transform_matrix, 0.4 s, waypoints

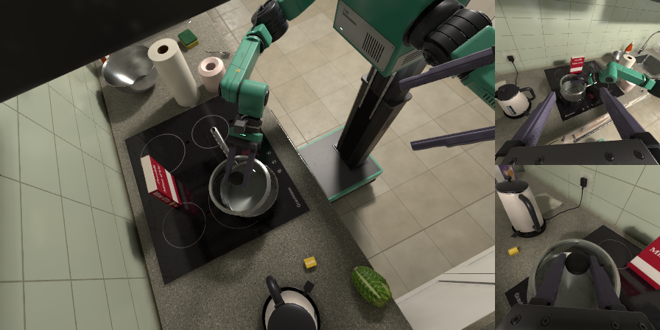R 616 171 1115, 60 55 -58, 67 -74 -1, 41. L 348 335 1418, 72 -46 -52, -40 -89 23, 80. Camera 613 435 1733, -6 -42 -90, -89 44 -14
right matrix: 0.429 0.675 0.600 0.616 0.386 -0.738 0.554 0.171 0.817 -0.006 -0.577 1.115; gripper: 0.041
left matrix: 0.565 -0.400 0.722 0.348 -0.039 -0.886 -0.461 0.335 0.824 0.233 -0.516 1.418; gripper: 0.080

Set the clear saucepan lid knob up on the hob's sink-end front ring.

right matrix: 0.456 0.610 0.648 0.654 0.348 -0.792 0.501 0.093 0.819 -0.003 -0.574 1.116; gripper: 0.001
left matrix: 0.564 -0.401 0.722 0.348 -0.040 -0.887 -0.461 0.334 0.825 0.231 -0.516 1.418
